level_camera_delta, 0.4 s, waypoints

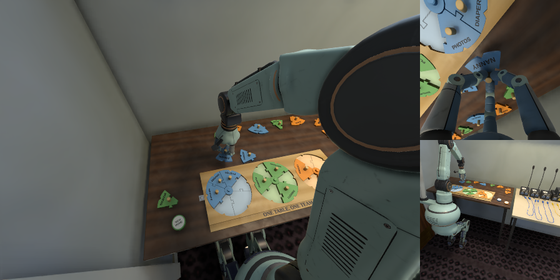R 67 505 370, -1 100 1, -42 -1 91, 7, tips 0 -13 146, 8 4 145, -10 6 146. Base. Head -13 50. Camera 1367, 0 76 65, 100 0 0

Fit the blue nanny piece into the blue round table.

R513500467499442499493t500514493i483490488m518489487 B500500500
